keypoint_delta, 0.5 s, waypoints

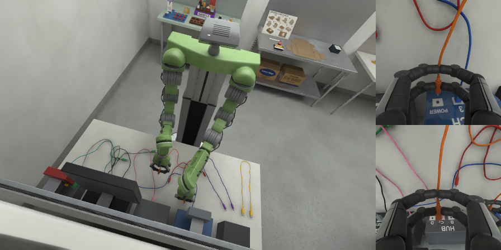R -27 1010 377, -5 98 -19, 97 0 -25, 0, tips 19 -7 131, 18 5 130, -18 10 129, -18 -10 129. L 135 1082 240, 10 99 -5, 97 -11 -22, 0, tips 19 5 130, 18 -4 130, -18 -10 129, -18 11 129. Base. Camera 1124, 11 81 58, 99 -14 0

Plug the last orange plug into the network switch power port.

R497523490504503517504503518t499523479i500467467m500469473r500532472 L494509476505500503497501505t499479482i500532470m500531473r500469473 B500500500
